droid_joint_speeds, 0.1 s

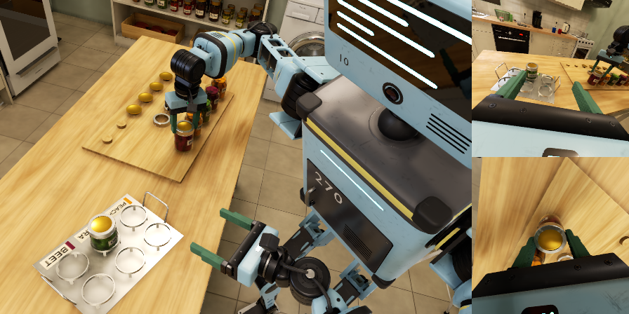R joints 121 112 -99 132 87 -91 115, 255 -491 102, 0 1 -100, 100 -8 -1, 59. L joints 96 34 -91 132 1 -35 73, 406 -83 201, 42 -89 -17, -91 -42 0, 92. Torso joints 440. Base. Camera 648 207 786, -48 -53 -70, -83 54 16

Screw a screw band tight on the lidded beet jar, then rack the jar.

[0.03, -0.18, 0.26, 0.07, 0.17, -0.16, -1.75, 0.55, 0.13, -0.01, 0.02, 0.05, 0.09, -0.06, -0.01, 0.17, -0.026, 0.000, 0.000, 0.00]
